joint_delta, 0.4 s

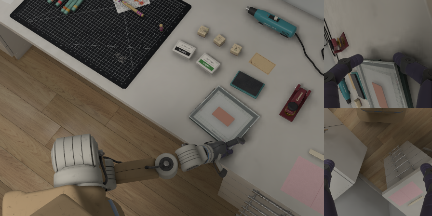R joints 131 -3 -96 103 -71 37 110, 282 -24 364, 0 0 -100, 0 100 0, 126, tips 0 -74 146, 0 74 147. L joints -5 6 0 95 12 -41 8, 467 378 37, 74 22 -64, -61 -19 -77, 44, tips 0 31 146, 0 -30 146. Torso joints 545. Camera 217 -27 1402, 2 40 -92, 98 -17 -5

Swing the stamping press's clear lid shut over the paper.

L503497496497506500496499t500500500i500500500
